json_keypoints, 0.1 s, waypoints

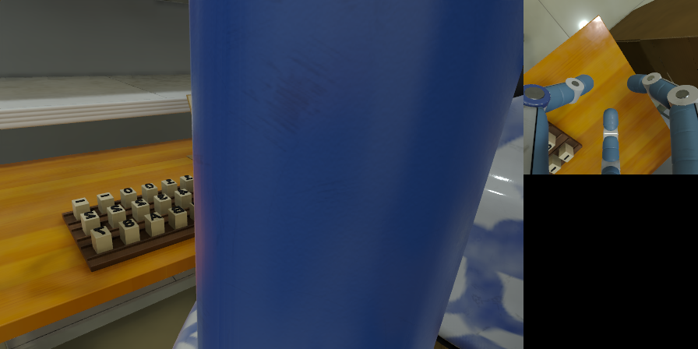R 208 517 178, -22 33 -92, 47 86 20, 41, tips 0 -29 147, 25 14 147, -25 14 147. Base. Camera -122 167 315, 93 -3 -37, -2 -100 5
{"arm": {"points": [234.5, 476.9, 287.8, 193.1, 490.6, 171.8, 221.9, 543.5, 184.1], "thumb": [0.0, -29.2, 146.5], "index": [24.8, 14.2, 146.6], "middle": [-24.8, 14.2, 146.6]}, "base": [0.0, 0.0, 0.000]}

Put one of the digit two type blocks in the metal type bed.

{"arm": {"points": [235.0, 476.9, 288.4, 193.7, 489.4, 172.2, 222.1, 543.2, 184.5], "thumb": [0.0, -29.1, 146.5], "index": [24.9, 15.0, 146.7], "middle": [-24.9, 15.0, 146.7]}, "base": [38.0, -33.6, 0.000]}
